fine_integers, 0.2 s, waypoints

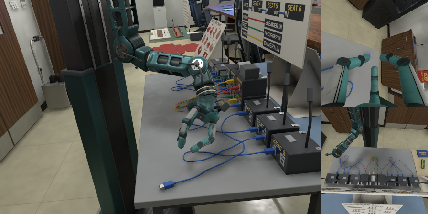R 361 -167 114, -14 -82 -56, -89 -14 43, 30, tips 0 -23 152, 20 12 153, -20 12 152. Base. Camera 631 -683 508, -50 75 -43, 85 51 -10
36088,-16689,11366,18209,-12371,4838,2974,0,-2294,15191,2036,1176,15263,-1997,1153,15235,0,0,0

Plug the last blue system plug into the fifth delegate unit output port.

35582,-18106,11473,17380,-13227,4566,3025,0,-2301,15190,2091,1192,15201,-1994,1178,15231,12,0,-3
